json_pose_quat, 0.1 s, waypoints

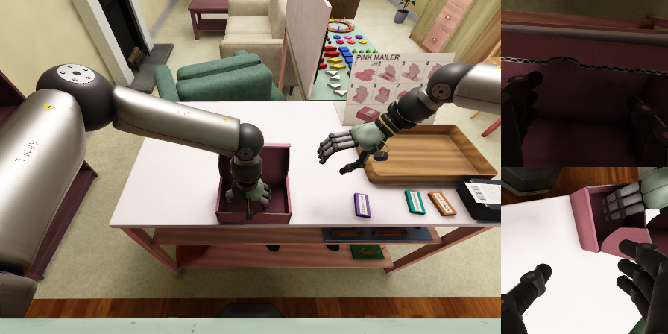R 532 -246 993, -9 60 -79, 15 80 59, 75, tips 0 -47 145, 23 46 147, 0 46 147, -23 45 147. L 486 7 855, 17 0 -99, 2 100 0, 100, tips 0 56 147, 23 -54 149, 0 -61 147, -23 -63 147. Base. Head 0 52. Camera 132 -3 1483, 62 0 -79, 0 -100 0
{"right": {"position": [0.532, -0.246, 0.993], "rotation": [0.065, -0.060, -0.945, -0.314], "gripper": 0.075, "thumb": [0.000, -0.047, 0.145], "index": [0.023, 0.046, 0.147], "middle": [0.000, 0.046, 0.147], "ring": [-0.023, 0.045, 0.147]}, "left": {"position": [0.486, 0.007, 0.855], "rotation": [0.085, 0.009, 0.996, -0.001], "gripper": 0.100, "thumb": [0.000, 0.056, 0.147], "index": [0.023, -0.054, 0.149], "middle": [0.000, -0.061, 0.147], "ring": [-0.023, -0.063, 0.147]}, "base": [0.000, 0.000, 0.000], "head": [0.000, 0.902]}

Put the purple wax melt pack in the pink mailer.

{"right": {"position": [0.514, -0.300, 0.952], "rotation": [0.028, -0.091, -0.989, -0.112], "gripper": 0.076, "thumb": [0.000, -0.048, 0.145], "ring": [-0.023, 0.046, 0.147]}, "left": {"position": [0.470, 0.043, 0.916], "rotation": [0.082, 0.043, 0.995, -0.035], "gripper": 0.109, "thumb": [0.000, 0.064, 0.145], "index": [0.023, -0.062, 0.147], "middle": [0.000, -0.062, 0.147]}, "head": [-0.002, 0.902]}
